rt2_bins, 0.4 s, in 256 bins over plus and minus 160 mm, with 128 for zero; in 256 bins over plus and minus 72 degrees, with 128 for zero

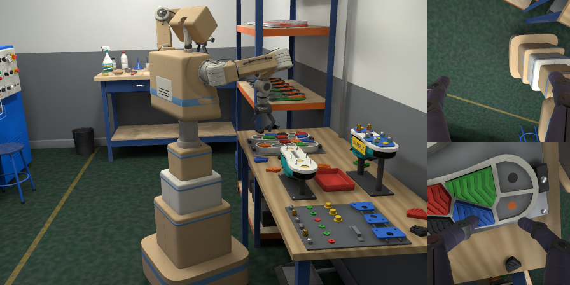R 361 -157 71, 6 7 -100, -70 72 1, 51, tips 0 -34 146, 0 33 147. L 286 373 384, 0 0 -100, 0 -100 0, 126, tips 0 75 146, 0 -74 147. Base. Camera -857 -1842 649, 46 84 -30, 87 -49 -2

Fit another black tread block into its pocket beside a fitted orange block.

0 173 199 127 134 123 162 151 128 128 128 128 128 128 128 129 128 128 128 128 0 128 128 128 128 128 128 128 128 128
